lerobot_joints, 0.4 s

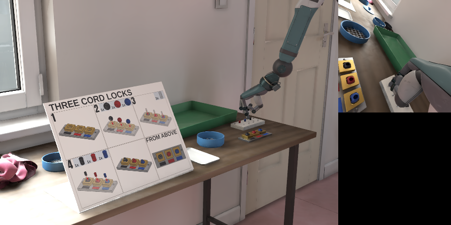R joints 8 39 123 -22 0, 565 -57 56, 4 -1 -100, 99 -14 4, 0, tips 21 44 80, 17 48 125, 6 44 74. Torso joints 605. Base. Camera 551 1752 563, 18 -95 -27, -98 -18 0
{"j1.pos": 8.2, "j2.pos": 39.4, "j3.pos": 123.0, "j4.pos": -21.5, "j5.pos": -0.1, "grip.pos": 0, "thumb_x.pos": 21.2, "thumb_y.pos": 44.2, "thumb_z.pos": 80.3, "index_x.pos": 17.1, "index_y.pos": 48.2, "index_z.pos": 124.6, "middle_x.pos": 6.1, "middle_y.pos": 43.6, "middle_z.pos": 74.5, "t1.pos": 604.8, "forward.pos": 0.0, "left.pos": 0.0, "turn_left.pos": 0.0}

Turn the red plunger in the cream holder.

{"j1.pos": 8.2, "j2.pos": 39.4, "j3.pos": 123.0, "j4.pos": -21.6, "j5.pos": -0.1, "grip.pos": 64, "thumb_x.pos": 15.6, "thumb_y.pos": -8.0, "thumb_z.pos": 123.9, "index_x.pos": 15.2, "index_y.pos": 105.4, "index_z.pos": 123.6, "middle_x.pos": 6.4, "middle_y.pos": 43.8, "middle_z.pos": 74.9, "t1.pos": 604.8, "forward.pos": 0.0, "left.pos": 0.0, "turn_left.pos": 0.0}
